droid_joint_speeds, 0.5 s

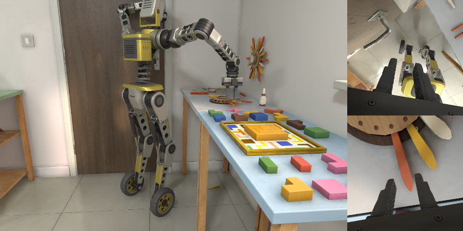R joints 66 112 -101 108 -94 57 -54, 194 -547 879, -2 -3 -100, 78 -63 0, 32. L joints -13 139 50 103 -36 100 -134, 320 211 1300, 0 0 -100, 0 -100 0, 28. Torso joints 464. Base. Camera -1053 -1295 1145, 69 68 -26, 70 -71 0

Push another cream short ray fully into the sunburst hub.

[-0.05, -0.34, 0.18, 0.37, -0.27, 0.16, 0.76, 0.71, 0.00, 0.00, 0.00, 0.00, 0.00, 0.00, 0.00, 0.74, 0.000, 0.000, 0.000, 0.000]
